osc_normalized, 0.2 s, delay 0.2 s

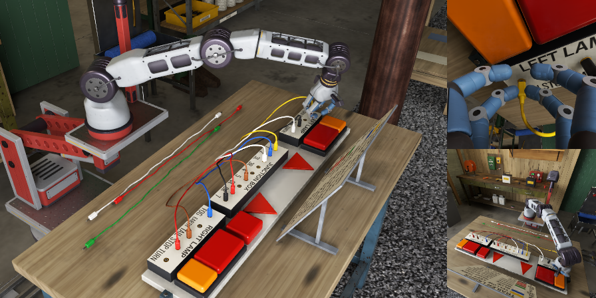R 932 393 925, -25 15 -96, -42 -91 -3, 20, tips 18 -18 131, 18 18 131, -18 11 143, -18 -11 142. Base. Camera 1449 -960 1807, -45 67 -60, 83 56 1

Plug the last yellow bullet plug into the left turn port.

[0.002, 0.001, 0.017, 0.000, 0.000, 0.000, 0.69, 0.000, 0.000, 0.000, 0.000, 0.000, 0.000, 0.000, 0.000, 0.000, 0.000, 0.000, 0.000, 0.000, 0.000, 0.000]
